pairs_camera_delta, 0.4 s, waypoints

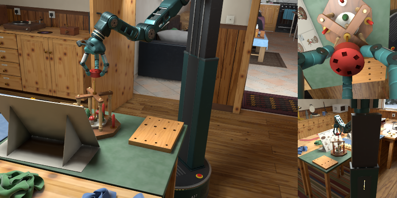R -246 -126 1376, -5 92 39, 84 -17 51, 50, tips 0 -34 152, 29 17 152, -29 17 152. Base. Camera 1502, 5 -92 -38

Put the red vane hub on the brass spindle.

position x=-9 y=+15 z=+10 rotation rx=-0.3 ry=+0.2 rz=+0.8 grip=-15 thumb thumb_x=+0 thumb_y=+16 thumb_z=-5 index index_x=-20 index_y=-13 index_z=-9 middle middle_x=+21 middle_y=-13 middle_z=-10 | base forward=+0 left=+0 turn_left=+0.0
